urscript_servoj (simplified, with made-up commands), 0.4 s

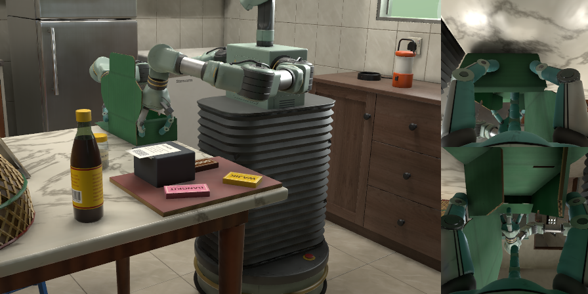R joints 73 46 -66 91 -68 73 40, 527 -88 88, -4 91 -41, -87 17 46, 142, tips 0 -85 146, 77 46 142, -65 38 149. L joints 95 36 -82 91 -106 99 59, 539 113 58, 2 -36 -93, 84 51 -18, 60, tips 0 38 147, 34 -18 147, -33 -19 146. Torso joints 136. Base. Camera 1194 1570 453, -51 -81 -27, -85 53 2
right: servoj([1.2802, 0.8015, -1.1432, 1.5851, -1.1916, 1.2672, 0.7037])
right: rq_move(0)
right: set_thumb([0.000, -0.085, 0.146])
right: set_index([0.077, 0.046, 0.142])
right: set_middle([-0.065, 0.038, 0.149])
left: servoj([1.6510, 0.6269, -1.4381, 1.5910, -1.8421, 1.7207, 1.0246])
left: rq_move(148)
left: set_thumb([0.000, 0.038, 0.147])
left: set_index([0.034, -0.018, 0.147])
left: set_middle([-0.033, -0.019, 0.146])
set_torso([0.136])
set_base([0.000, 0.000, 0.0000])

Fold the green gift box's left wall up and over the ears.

right: servoj([1.2766, 0.7970, -1.1416, 1.5822, -1.1879, 1.2676, 0.6956])
right: rq_move(6)
right: set_thumb([-0.001, -0.081, 0.147])
right: set_index([0.074, 0.042, 0.144])
right: set_middle([-0.068, 0.039, 0.148])
left: servoj([1.7171, 0.5354, -1.5587, 1.5648, -1.9253, 1.8093, 1.0225])
left: rq_move(162)
left: set_thumb([0.000, 0.032, 0.147])
left: set_index([0.027, -0.017, 0.147])
left: set_middle([-0.032, -0.019, 0.147])
set_base([0.000, 0.000, -0.0004])
